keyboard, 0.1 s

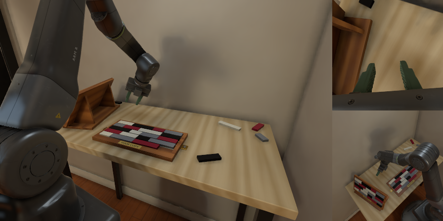R -172 267 806, -44 82 36, 90 39 21, 44. Base. Camera 342, 0 37 93, 100 0 0

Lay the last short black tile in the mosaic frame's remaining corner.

> a7 w17 i4 q5 l1
